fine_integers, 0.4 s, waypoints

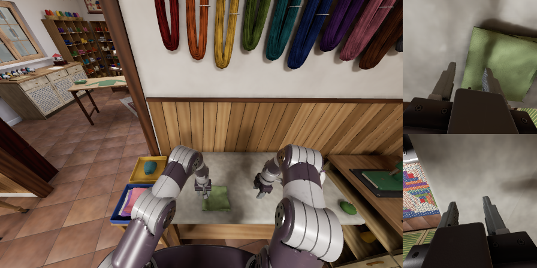R 434 -319 969, -1 6 -100, 100 0 -1, 46. L 461 -9 899, -1 -6 -100, -3 -100 6, 50. Base. Camera 41 10 1717, 78 0 -63, 0 -100 1
43390,-31889,96930,-21831,-21933,-514,4587,46051,-860,89929,30789,-453,-155,4961,0,0,0

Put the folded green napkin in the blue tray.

43395,-31909,96920,-21831,-21933,-514,4587,46016,-950,87100,30786,-452,-158,4961,-19,-15,-1
